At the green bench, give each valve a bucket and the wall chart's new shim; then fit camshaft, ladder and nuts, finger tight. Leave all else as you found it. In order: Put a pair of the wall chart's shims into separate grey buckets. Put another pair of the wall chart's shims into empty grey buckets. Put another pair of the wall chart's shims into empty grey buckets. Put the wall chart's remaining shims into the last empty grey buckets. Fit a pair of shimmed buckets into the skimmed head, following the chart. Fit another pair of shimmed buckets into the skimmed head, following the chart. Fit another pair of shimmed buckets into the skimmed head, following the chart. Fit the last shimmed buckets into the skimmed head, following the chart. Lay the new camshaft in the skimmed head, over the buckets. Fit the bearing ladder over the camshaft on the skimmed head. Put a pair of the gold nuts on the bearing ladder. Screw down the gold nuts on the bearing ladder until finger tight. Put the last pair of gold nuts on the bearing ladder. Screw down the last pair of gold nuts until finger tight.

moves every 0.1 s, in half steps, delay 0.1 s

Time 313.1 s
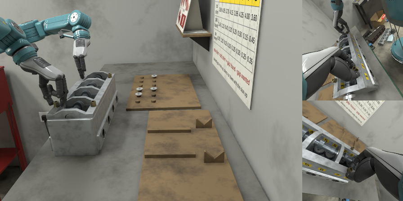C522 R424572425500600500598500478010t515529624i516564625m506543570e388501364 L425573497499600502471498596010t515471624i515435626m506456574e361535549

R499500498500398500500m500500502e499540398 L499498498497396497500
R502500499500402500500m500500502 L502498499499400498500
R502500499500404500500m500500502 L500498500497404500500e485466497
R502500499501406502500m500500502 L500498500497406500500
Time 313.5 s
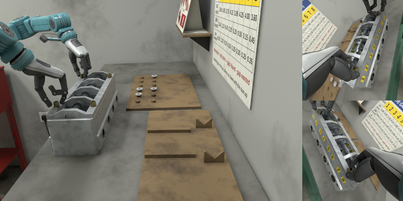C522 R423572425500600500586500551010t515529624i516564625m506543572e389509343 L425572497500600501413499549010t515471624i515435626m506456574e350531555

R500500500500408500500 L500500500499406498500
R501500502500410500500e530586479 L502500499500408500500
R503502500500406500500e540604497 L503500500500406500500
R503504497500400500500 L502500499500400500500e555456439
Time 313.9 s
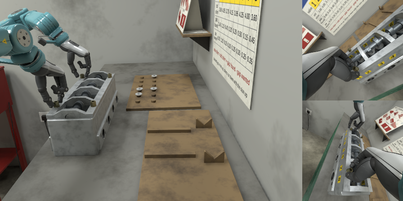C522 R423572425500600500536500593010t515529624i516564625m506543574e392523334 L425572497499600500401499484010t515471624i515435626m506456574e352523551

R502502499499394498500 L502500499500394500500
R498500501499390498500 L500498500500390500500e561462421
R498500501500386500500 L500500500500388500500
R500500500500386500500 L500500500500386500500e553476412
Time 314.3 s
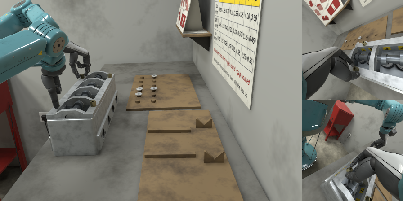C522 R424572425500600500459500591010t515529624i516564625m506543574e400537343 L425572497500600500442500419010t515471624i515435626m506456574e365515537

R500502500499386498500t500504500i500497500 L500502500500386500500t500496500i501506500e543474410
R498502501499386498500 L500500500500388500500e538480412
R498500501499400498500i500497500e505480604 L500498500500402500500t500496500i501506500
R501502502499428498500t500498500i500496500e498474571 L500500500502430499500t500499500i500503499e529522469
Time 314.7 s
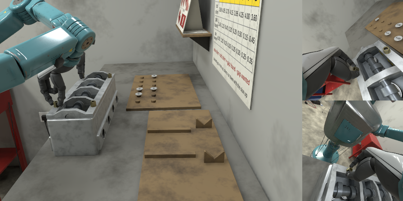C522 R423573425499600501405499532006t515531624i516562625m506543574e405539365 L425572497500600499520500402006t515468624i516439626m506456574e375510518

R501500502497478497500e494474521 L500502500500480500500t501494498i501508497m500500498
R500500500497546497500i500496500 L500502500500548500500t501488496i502513495m500500497
R500500497497596497500t500503499i500498499e495488406 L502500499500596500500t501485495i502514495m500500497
R500500497499614498500t501509498i501493497m500500498 L500500497500612500500t501485495m500500497e453480562
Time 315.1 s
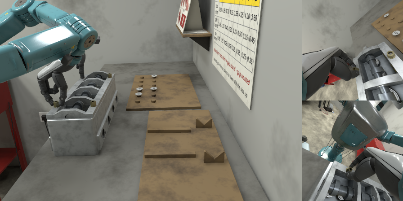C522 R423573425500600500406500535006t515530624i516560626m506543574e405535369 L425573497500600500516500401003t515467624i516442625m506456572e377512517

R502500499500616500500t501514496i502488495m500500497 L499500498500614500500m500500497
R502500499501616502500t501514496i502487495m500500497 L499500498500614500500t501487496m500500497
R502498499502614499500m500500497e459468406 L500500500500612500500m500500497e440516584
R502498499502612499500t503512497m500500497 L500498500497610500500
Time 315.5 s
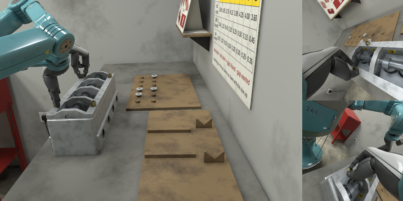C522 R424573425500600499463501593001t514534623i516558624m507543571e400533346 L426573497500600501437500422002t515466624i516442625m506456569e366511531

R500498500502608499500m500500497e451436447 L497498500497604500500m500500497
R500498500503598500500m500500497 L500500500500596500500
R499498498502590499500 L500500500500590500500i503515495m500500497e455542552
R499498498502588499500t503512496m500500497 L498500501500586500500
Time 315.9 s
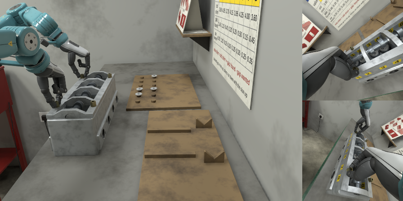C522 R424573425500600499537501593001t514534624i516558624m507544568e391521335 L425573497500600501401500486002t515465624i516442625m506456566e354518547

R500498500502588499500 L498498501500586500500m500499497
R499500498500588500500m500500497e485446544 L498500501498588501500
R499498498500590500500e503470553 L500500500498590501500
R500498500500594500500 L500498500500594500500e525552505
